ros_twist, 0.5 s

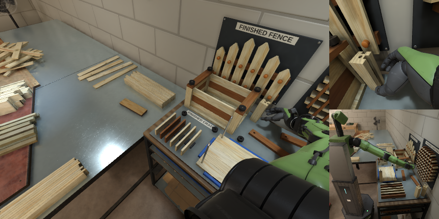R 249 -796 925, 70 13 -70, 14 -99 -5, 51, tips 15 14 124, 24 79 125, 6 79 126, -10 40 66. Base. Head -35 47. Camera 115 -46 1550, 56 -39 -73, -58 -82 0

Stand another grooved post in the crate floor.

twist: {linear: {x: 0.041, y: 0.004, z: -0.015}, angular: {x: -0.06, y: 0.00, z: -0.06}}
gripper: {position: 0.051}
thumb: {thumb_x: 0.000, thumb_y: 0.000, thumb_z: 0.000}
index: {index_x: 0.000, index_y: 0.000, index_z: 0.000}
middle: {middle_x: 0.000, middle_y: 0.000, middle_z: 0.000}
ring: {ring_x: 0.000, ring_y: 0.000, ring_z: 0.000}
cmd_vel: {linear: {x: 0.000, y: 0.000}, angular: {z: 0.000}}
head: {pan: 0.00, tilt: 0.00}
